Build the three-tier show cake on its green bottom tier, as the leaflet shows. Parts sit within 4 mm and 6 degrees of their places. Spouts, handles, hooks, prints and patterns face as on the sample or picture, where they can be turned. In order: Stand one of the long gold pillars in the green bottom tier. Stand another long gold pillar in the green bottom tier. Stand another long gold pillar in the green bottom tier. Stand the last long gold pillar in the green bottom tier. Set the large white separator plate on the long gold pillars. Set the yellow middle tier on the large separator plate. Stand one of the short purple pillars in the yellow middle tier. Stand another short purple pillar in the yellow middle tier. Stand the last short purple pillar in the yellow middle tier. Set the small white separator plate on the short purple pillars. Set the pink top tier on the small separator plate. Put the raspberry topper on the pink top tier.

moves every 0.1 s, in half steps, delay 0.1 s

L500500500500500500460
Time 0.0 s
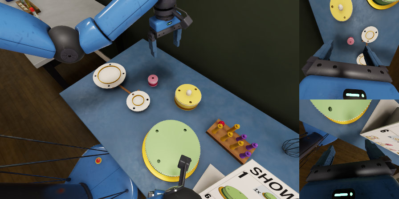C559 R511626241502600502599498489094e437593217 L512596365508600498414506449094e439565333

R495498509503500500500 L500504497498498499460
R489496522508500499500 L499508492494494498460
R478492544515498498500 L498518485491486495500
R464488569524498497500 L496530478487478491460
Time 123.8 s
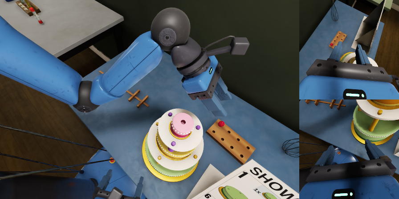C559 R476631256514571569598500480094e396575184 L548588295564569466454499411044e446595310

L558590527499488497500
L556590528499488497500
L554592527501488498500
L552592526501490498500
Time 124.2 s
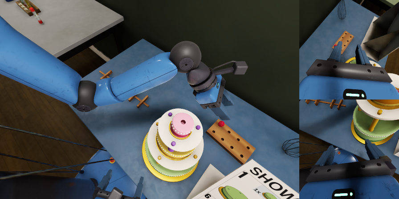C559 R476631256514571569598500480094e396575184 L561607301567568471462499408044e446595311

L550594525501490498500
L549596522501490498500
L549596522499490497500
L547596523499490497500
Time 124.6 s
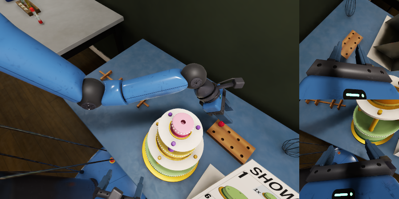C559 R476631256514571569598500480094e396575184 L572628306570568476468499405044e452592312

L543594521501490498500
L533580518
L523560512501496498500
L512540507501496498500
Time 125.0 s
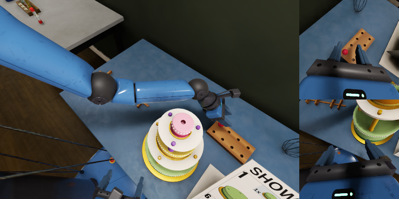C559 R476631256514571569598500480094e396575184 L580645310572567479473499404044e461586313

L505522503
L502510501
hold
hold
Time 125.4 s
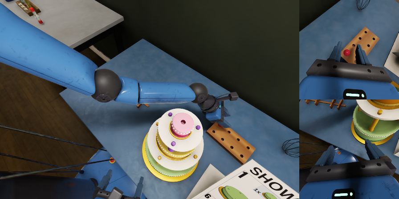C559 R476631256514571569598500480094e396575185 L581648310572567480474500404044e463585314

hold
L500500500
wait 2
L499514502500498500500
L498528504
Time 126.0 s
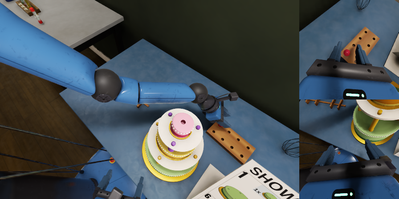C559 R476631256514571569598500480094e396575185 L581650310572567481474500403044e464585314

L499538502
L500538500
L500530500
L499516502502500501460
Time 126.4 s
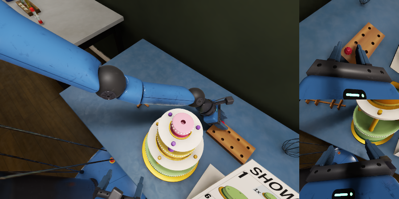C559 R476631256514571569598500480094e396575185 L581657310572567481475500403044e468581314

L499506502502500501460
L498504499500500500460
hold
L500500500500500500469
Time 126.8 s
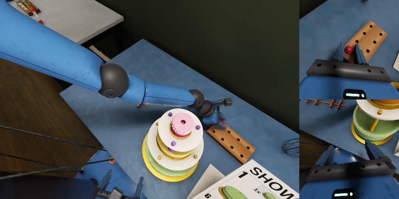C559 R476631256514571569598500480094e396575185 L581658310572567481475500403023e469580314

hold
hold
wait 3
L500486500
L498470499
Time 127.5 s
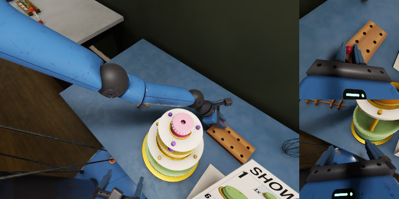C559 R476631256514571569598500480094e396575185 L581657311572567481475500403023e468581314

L493454496500504500500
L486440492500510500500
L470424488500520500500
L455412483498530499500
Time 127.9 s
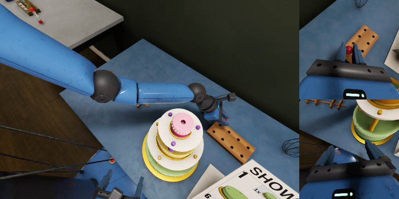C559 R476631256514571569598500480094e396575185 L577644309570567476467500406023e459588314

L447410481498534499500
L443410479500536500500
L440412477500536500500
L438414476497534501500
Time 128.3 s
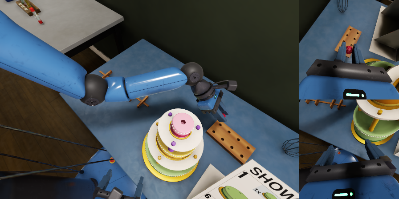C559 R476631256514571569598500480094e396575185 L565625305562567459444501417023e450593315

L440414477497530501500
L437416478500528500500
L437416478500524500500
L436418479499518502500
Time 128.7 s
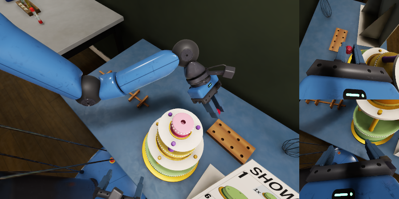C559 R476631256514571569598500480094e396575185 L551606300552567448429501430023e446594315

L434420478497512501500
L434418478
L434418478
L433422480500496500500
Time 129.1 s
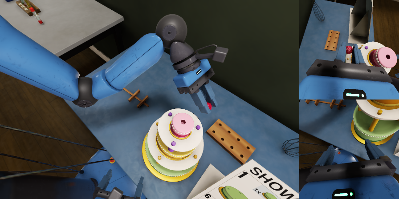C559 R476631256514571569598500480094e396575185 L536588296550567445426500433023e443596315

L433424480500488500500
L431428481499482502500
L431436481499478502500
L433448482500476500500
